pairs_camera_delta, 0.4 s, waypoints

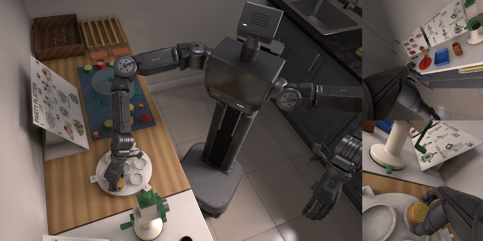R -262 264 1084, -8 62 78, -33 72 -61, 45, tips 13 8 105, 20 66 105, 5 66 105, -9 36 47, -18 35 43. L 399 249 804, -8 62 78, 52 -64 56, 81, tips 13 10 103, 18 -89 104, 3 -90 105, -11 -90 102, -24 -88 86. Base. Camera 1062, 8 -62 -78

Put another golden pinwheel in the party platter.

R: position x=-1 y=-10 z=-10 rotation rx=+0.0 ry=+0.2 rz=+0.2 grip=+7 thumb thumb_x=+0 thumb_y=-2 thumb_z=+0 index index_x=+0 index_y=+6 index_z=+0 middle middle_x=+0 middle_y=+5 middle_z=+0 ring ring_x=+0 ring_y=-2 ring_z=+5 little little_x=+0 little_y=-2 little_z=+4 | L: position x=+0 y=-1 z=+0 rotation rx=-0.1 ry=+0.0 rz=+0.0 | base forward=+0 left=+1 turn_left=+0.1
